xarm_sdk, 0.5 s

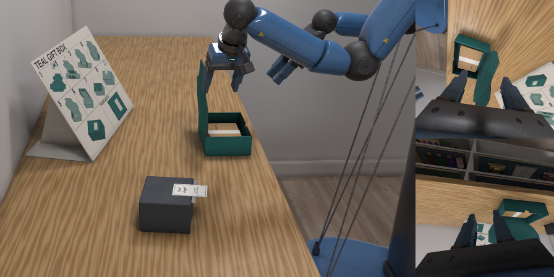R 359 -177 945, 64 3 -77, -25 95 -17, 34. L 577 121 1018, 11 -38 -92, 98 18 4, 69. Base. Camera 792 1488 1492, -12 -90 -41, -99 12 4
right.set_servo_cartesian([359.4, -176.6, 944.6, -167.6, 37.8, -157.9])
right.set_gripper_position(312)
left.set_servo_cartesian([577.4, 120.9, 1017.6, 177.7, 23.4, 99.4])
left.set_gripper_position(620)
base.move(0.0, 0.0, 0.0)

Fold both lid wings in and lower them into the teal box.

right.set_servo_cartesian([478.8, -148.7, 974.2, -167.9, 22.1, -125.0])
left.set_servo_cartesian([605.8, 123.3, 993.4, 181.8, 20.1, 93.6])
left.set_gripper_position(311)
base.move(0.3, -0.2, 0.0)
